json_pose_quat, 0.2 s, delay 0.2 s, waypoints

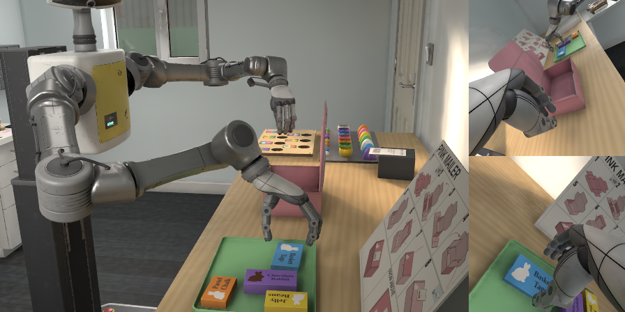R 675 -363 900, 2 -9 -100, 100 -3 3, 72, tips 11 7 134, 25 95 135, 7 96 135, -11 96 132. L 601 195 1003, 7 -16 -98, -37 91 -18, 6, tips 17 -39 134, 25 -61 135, 7 -61 136, -11 -62 131. Base. Camera 755 -1296 1347, -20 94 -28, 98 20 -3
{"right": {"position": [0.675, -0.363, 0.900], "rotation": [0.042, 0.719, 0.694, -0.023], "gripper": 0.072, "thumb": [0.011, 0.007, 0.134], "index": [0.025, 0.095, 0.135], "middle": [0.007, 0.096, 0.135], "ring": [-0.011, 0.096, 0.132]}, "left": {"position": [0.601, 0.195, 1.003], "rotation": [0.017, -0.191, 0.978, -0.086], "gripper": 0.006, "thumb": [0.017, -0.039, 0.134], "index": [0.025, -0.061, 0.135], "middle": [0.007, -0.061, 0.136], "ring": [-0.011, -0.062, 0.131]}, "base": [0.000, 0.000, 0.000]}

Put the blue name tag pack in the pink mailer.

{"right": {"position": [0.673, -0.364, 0.866]}, "left": {"position": [0.600, 0.194, 1.002], "rotation": [0.019, -0.193, 0.977, -0.087], "thumb": [0.016, -0.039, 0.135], "middle": [0.007, -0.062, 0.135]}, "base": [0.000, 0.001, 0.001]}
